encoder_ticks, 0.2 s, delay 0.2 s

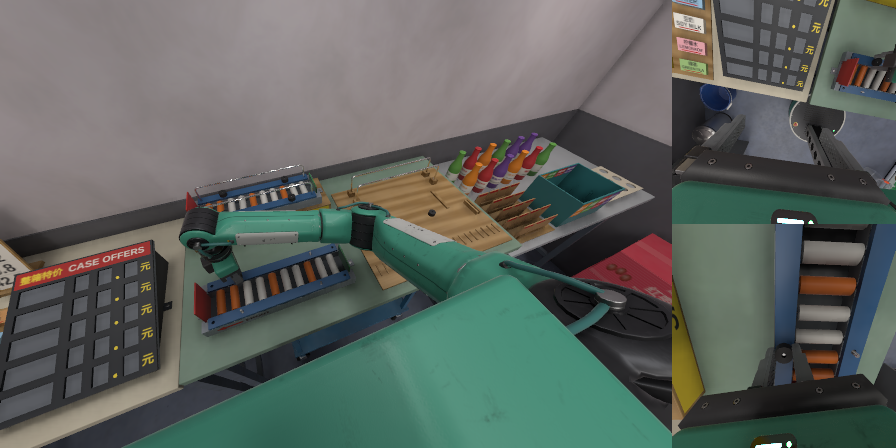R joints 59 0 -75 87 -122 101 158, 505 122 897, -1 -1 -100, -98 -20 1, 24. L joints 19 104 -1 132 113 -94 41, 352 414 1173, 0 0 -100, 0 -100 0, 110. Torso joints 688. Base. Head -22 50. Camera 126 -26 1475, 59 -24 -77, -37 -93 0
2722,2052,1193,3034,659,3200,3840,24,2263,3235,2040,3554,3329,977,2512,110,688,0,0,2048,1798,2616

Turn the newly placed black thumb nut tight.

2758,2059,1151,3030,703,3166,3558,39,2263,3235,2040,3554,3329,977,2512,110,688,0,0,2048,1798,2616
